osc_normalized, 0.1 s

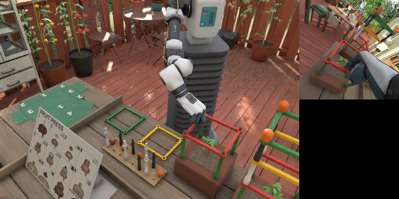R 666 -210 256, 9 11 -99, 72 68 14, 8, tips 14 32 125, 23 55 126, 6 55 126, -10 43 56, -22 41 51. Base. Camera 1312 -477 869, -80 9 -59, 11 99 0

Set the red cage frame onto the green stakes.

[0.000, 0.000, 0.000, 0.000, 0.000, 0.000, 0.75, 0.000, -0.012, 0.001, 0.001, 0.018, 0.001, 0.000, 0.017, 0.002, 0.000, 0.000, 0.000, 0.000, 0.000, 0.000, 0.000, 0.000, 0.000]
